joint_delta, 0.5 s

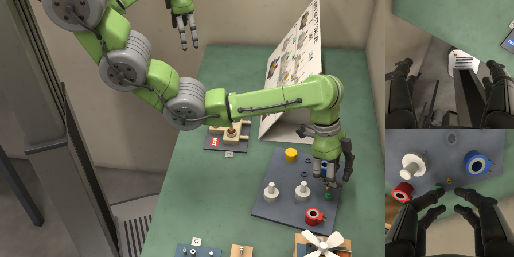R joints 18 21 9 71 135 106 96, 580 -410 66, 15 -25 -96, 85 53 0, 15, tips 18 -15 146, 18 16 146, -18 15 146, -18 -15 147. L joints 2 -56 85 85 115 154 -157, 349 205 190, 0 0 -100, 0 -100 0, 126, tips 18 74 147, 18 -74 147, -18 -74 147, -18 74 147. Torso joints 832. Base. Camera 136 -987 908, 12 72 -69, 96 -25 -9

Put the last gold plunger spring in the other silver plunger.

R500513465463537419548501i500500500m500500500r500500500 L500500500500500500500500
